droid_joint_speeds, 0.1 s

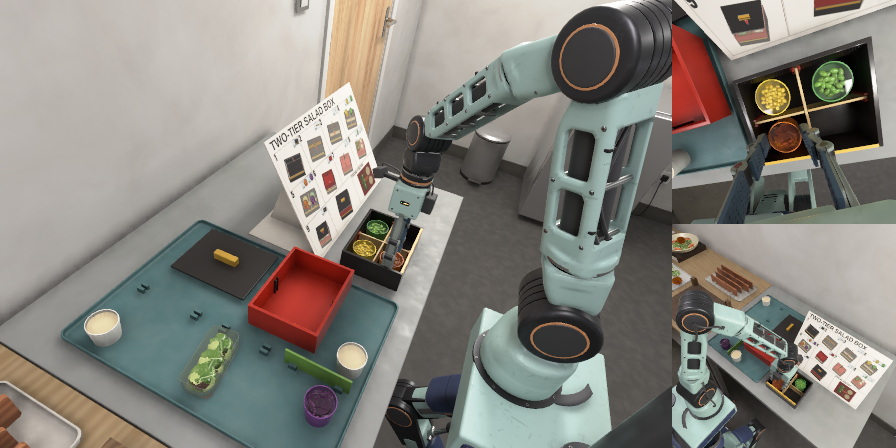R joints -3 12 -43 129 18 49 -52, 309 -174 61, -1 13 -99, -1 -99 -13, 55. Torso joints 302. Base. Camera 229 491 663, 24 -73 -64, -90 -41 12

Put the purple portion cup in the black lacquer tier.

[0.00, 0.00, 0.00, 0.00, 0.00, 0.00, 0.00, 0.60, 0.000, 0.000, 0.000, 0.00]
